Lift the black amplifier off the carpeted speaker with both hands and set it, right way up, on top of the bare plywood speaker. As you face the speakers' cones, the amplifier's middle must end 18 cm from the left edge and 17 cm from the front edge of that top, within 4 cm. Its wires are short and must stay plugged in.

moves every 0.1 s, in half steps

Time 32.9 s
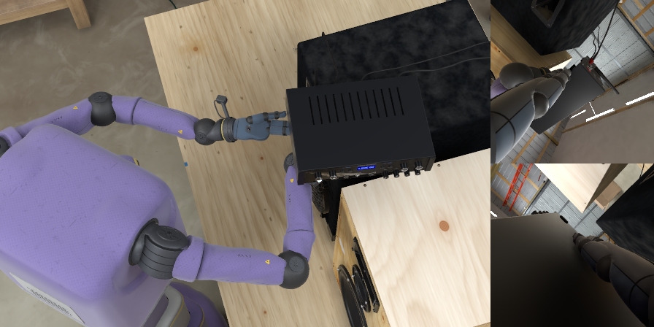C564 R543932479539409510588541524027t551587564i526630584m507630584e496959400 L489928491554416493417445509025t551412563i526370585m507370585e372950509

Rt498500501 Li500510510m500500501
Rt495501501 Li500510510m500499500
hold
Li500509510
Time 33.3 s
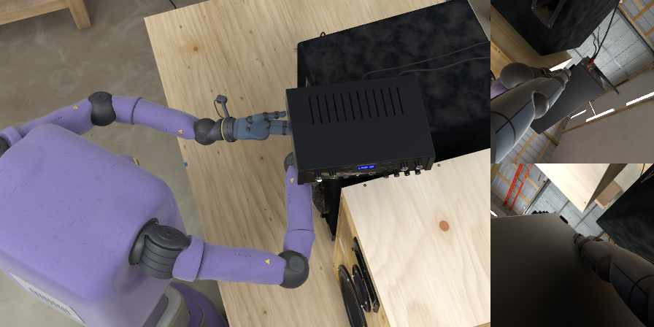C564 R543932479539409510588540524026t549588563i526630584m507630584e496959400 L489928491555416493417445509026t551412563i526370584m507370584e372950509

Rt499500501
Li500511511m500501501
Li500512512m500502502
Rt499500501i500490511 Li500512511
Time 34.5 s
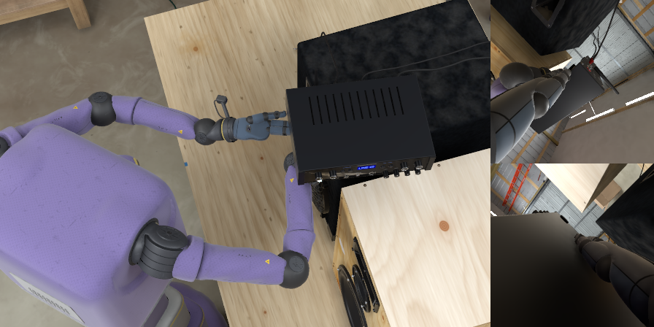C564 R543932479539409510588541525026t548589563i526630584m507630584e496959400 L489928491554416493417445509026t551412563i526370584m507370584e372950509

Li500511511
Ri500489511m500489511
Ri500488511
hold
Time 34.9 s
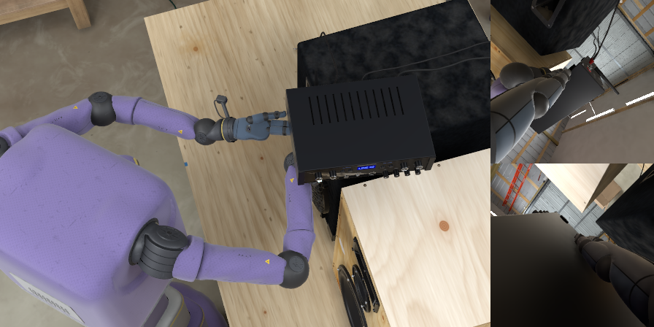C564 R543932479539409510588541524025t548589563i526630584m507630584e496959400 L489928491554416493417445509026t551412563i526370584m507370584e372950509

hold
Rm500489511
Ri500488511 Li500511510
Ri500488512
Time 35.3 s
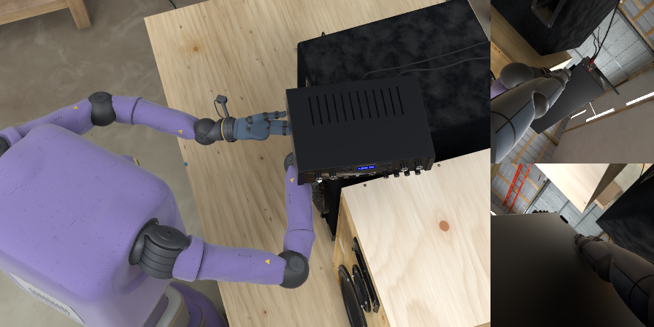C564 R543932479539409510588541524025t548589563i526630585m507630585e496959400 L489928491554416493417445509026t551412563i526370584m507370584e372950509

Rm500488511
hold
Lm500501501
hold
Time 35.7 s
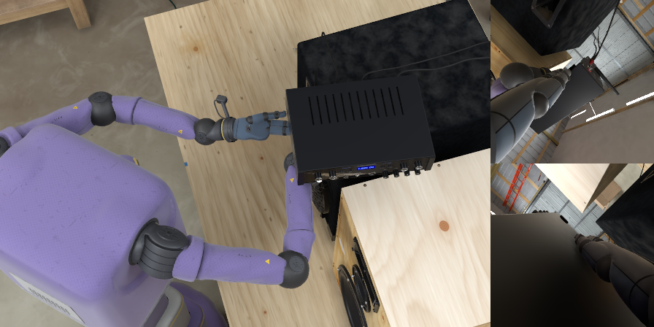C564 R543932479539409510588541524025t548589563i526629585m507629585e496959400 L489928491554416493417445509026t551412563i526370584m507370584e372950509

Rm500488512
Ri500488512
Li500512511m500502502
Rm500489511
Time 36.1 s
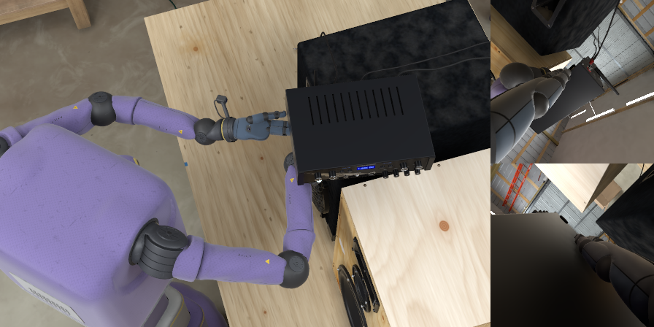C564 R543932479539409510588541524025t548589563i526629585m507629585e496959400 L489928491554416493417445509026t551412563i526370584m507370584e372950509

Ri500489511 Lm500501502
Rt498500500 Li500510510
Li500511511
Rt499500500m500489511
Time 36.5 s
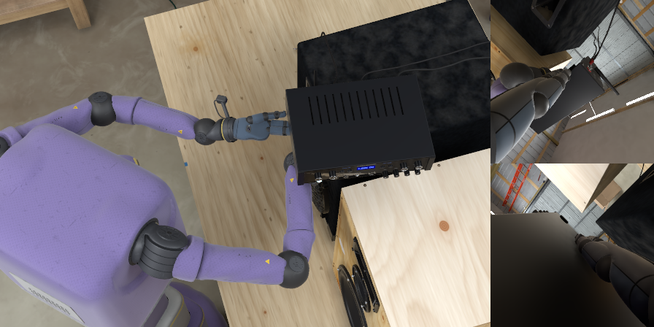C564 R543932479539409510588541524025t547589563i526630585m507630585e496959400 L489928491554416493417445509026t551412563i526370584m507370584e372950509

Rt500500501 Lm500502502
Rt502499501
Rt500500501
Rt499500501
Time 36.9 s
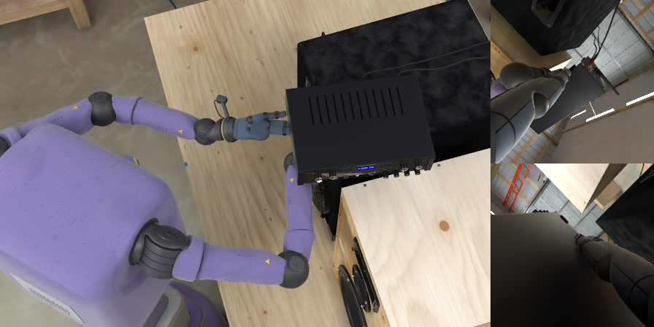C564 R543932479539409510588541524025t547589563i526630585m507630585e496959400 L489928491554416493417445509025t551412563i526371585m507371585e372950509

Li500511511
Rt498500501 Li500512511
hold
Lm500501502
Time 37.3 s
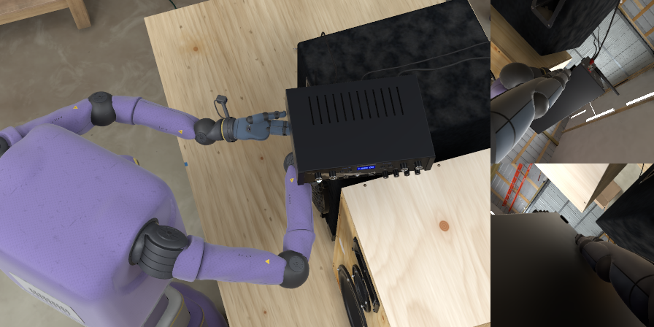C564 R543932479539409510588541525025t547589563i526630585m507630585e496959400 L489928491554416493417445509025t551412563i526371585m507371585e372950509

Li500511511
hold
Li500511511m500501501
hold
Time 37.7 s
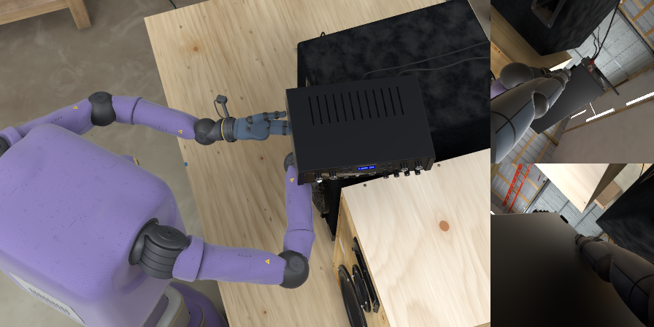C564 R543932479539409510588541524025t547589563i526630585m507630585e496959400 L489928491554416493417445509025t551412563i526371585m507371585e372950509

hold
Li500510510
hold
Lm500500501
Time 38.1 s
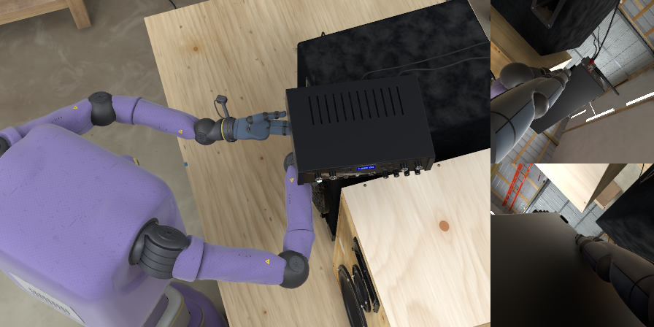C564 R543932479539409510588541525025t547589563i526630585m507630585e496959400 L489928491554416493417445509025t551412563i526371585m507371585e372950509

hold
hold
Li500510510m500500501
Rt499500500 Lm500501501
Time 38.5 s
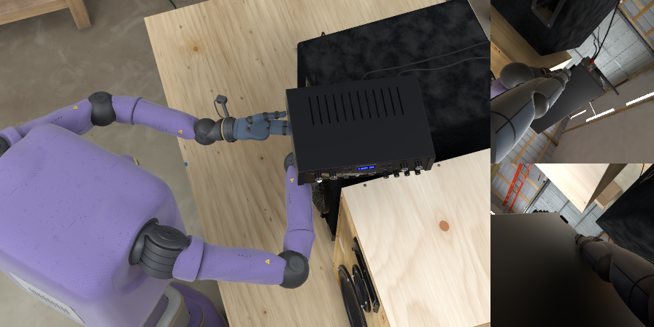C564 R543932479539409510588541524025t547589563i526630585m507630585e496959400 L489928491554416493417445509026t551412563i526370585m507370585e372950509

hold
Lm500501500
Rt499500501 Li500511510m500501501
hold
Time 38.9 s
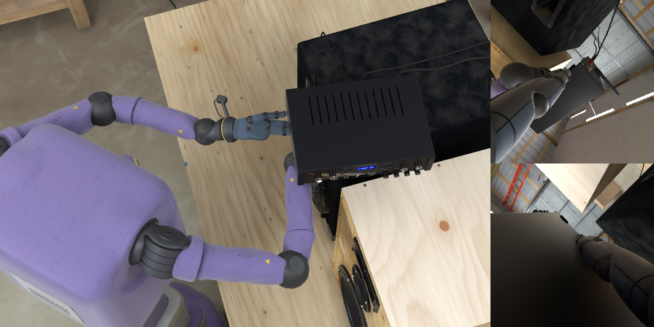C564 R543932479539409510588541524025t546590563i526630585m507630585e496959400 L489928491554416493417445509026t551412563i526370584m507370584e372950509

Li500511511
Li500512512m500502502
Lm500502503
hold
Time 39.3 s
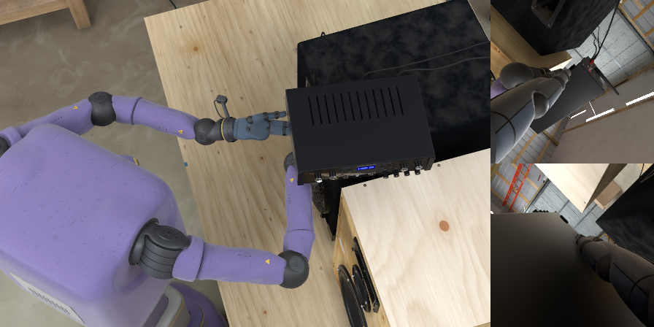C564 R543932479539409510588541525025t546590563i526630585m507630585e496959400 L489928491554416493417445509026t551412563i526370584m507370584e372950509

hold
hold
hold
Li500511511
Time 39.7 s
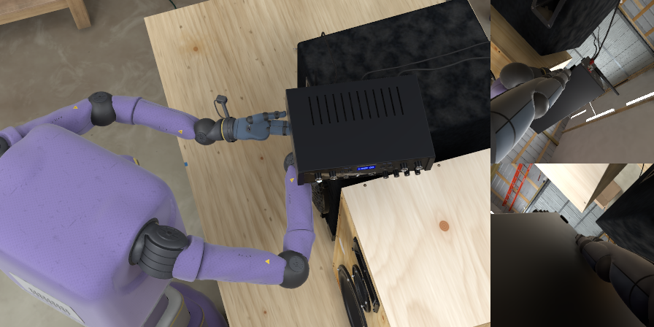C564 R543932479539409510588541525025t546590563i526630585m507630585e496959400 L489928491555416493417445509025t551412563i526371585m507371585e372950509

hold
R490480486502502489500 L486488488499502494500
R487480472502506489500 L485488478499506494500m500501501
R484480459504508491500 L485486469499508494500
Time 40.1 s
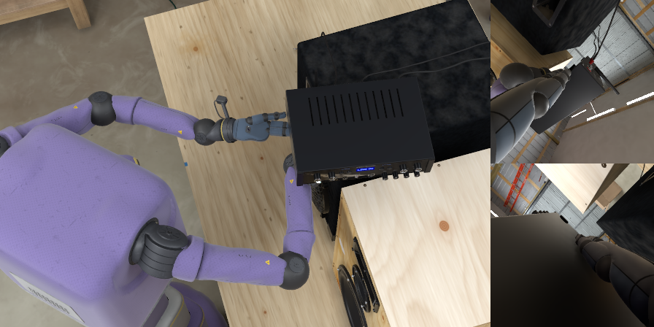C564 R542932477539409509588540523025t546590563i526630584m507630584e496959398 L489928490554416492417445511025t551412563i526370585m507370585e372950509

R483480449504510491500 L483486460499508494500
R483480446504510491500i500488512 L481486459499508494500
R480482446503510488500 L482488462499510494500
R481482449503510488500 L482488465499510494500
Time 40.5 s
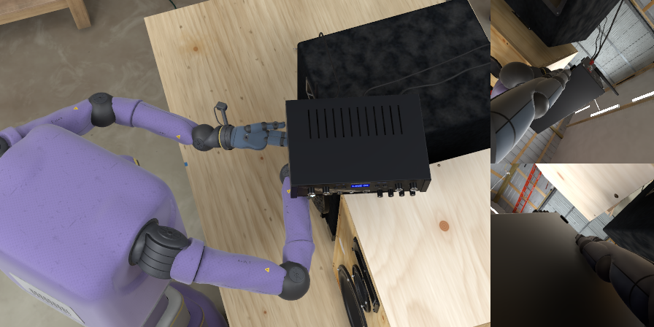C564 R540932466540408506590540517025t546590563i526630584m507630584e496956391 L488928483553416488418445516025t551412563i526371585m507370585e372950509

R480482451502510489500 L481488464498508496500i500510510
R480480454502508489500 L481488466498508496500
R480480461502506489500 L483488472499506494500
R486480474502504489500 L484488480499504494500
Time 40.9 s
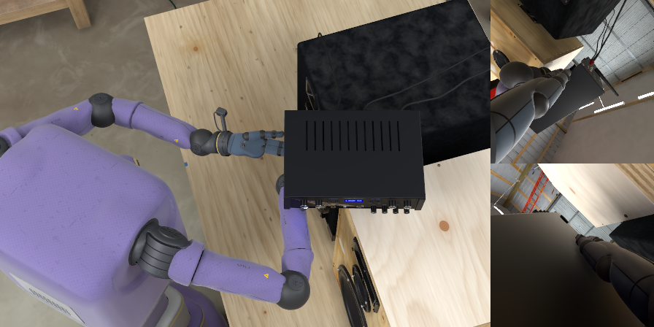C564 R538932457540408503591540513025t546590563i526630584m507630584e496952385 L486928477553416486419445520026t551412563i526370585m507370584e372951509

R490482489502502489500t499499501
hold
hold
Rt500500501
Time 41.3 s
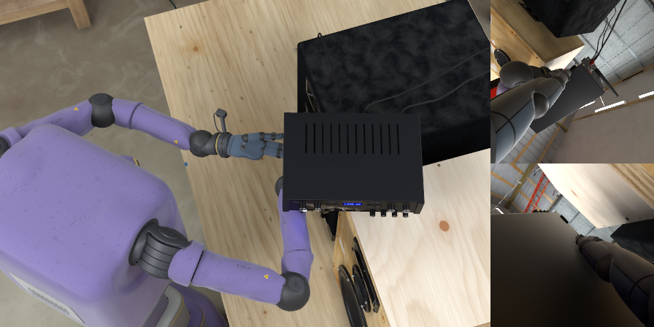C564 R537932456540408502591540512025t545589563i526630585m507630585e496952384 L486928476553416485419445521026t551412563i526370585m507370584e372951509

Rt502499501
Rt500500501
hold
hold
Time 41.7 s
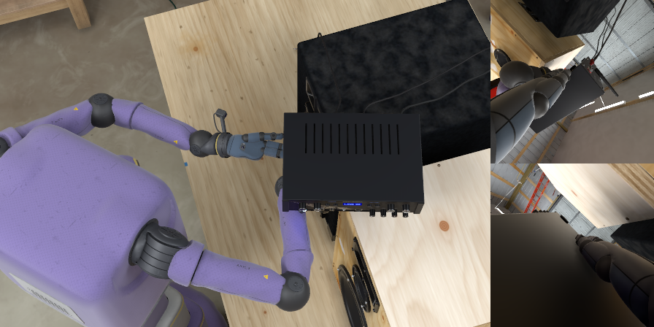C564 R537932456540408502591540512025t546590563i526630585m507630585e496952384 L486928476553416485419445521026t551412563i526370585m507370584e372951509

hold
hold
R492480495t500499500 L488488492
R488482485501504491500 L487488487498502496500
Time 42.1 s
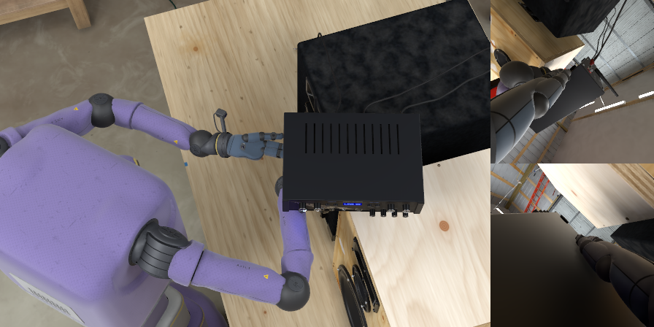C564 R537932456540408502591540512025t545590563i526630585m507630585e496952384 L486928476553416485419445521026t551412563i526370585m507370584e372951508

R487484472500506493500 L485488478498504496500
R484486463500508493500t501500500 L484488473498506496500
R481486456500510493500t503499500 L485488469498506496500
R479490455499512497500t502500500i500488512 L482488469498506496500
